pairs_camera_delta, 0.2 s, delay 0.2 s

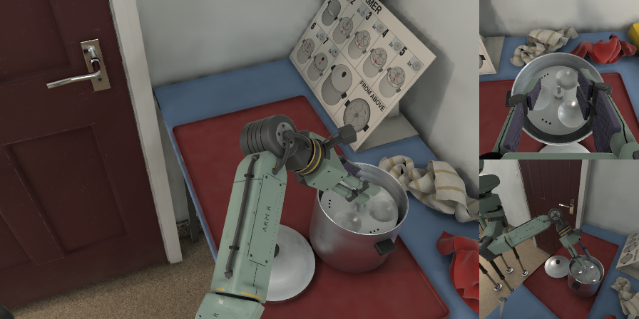R 223 39 898, 72 28 63, 26 73 -63, 51. Camera 914, 0 -66 -75

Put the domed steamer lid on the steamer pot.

position x=-77 y=+21 z=-22 rotation rx=+0.9 ry=-3.8 rz=-7.1 grip=+3
